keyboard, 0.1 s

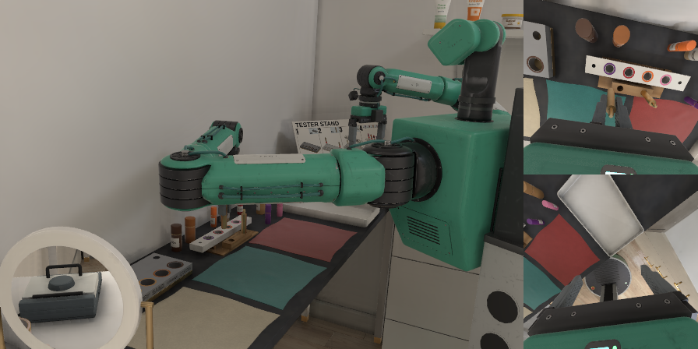R 336 301 1519, 0 100 0, 83 0 56, 110. L -88 446 1279, 0 100 0, 46 0 89, 15. Base. Camera 567, 1 26 97, 100 -3 0

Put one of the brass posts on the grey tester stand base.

L> a14 s17 x15
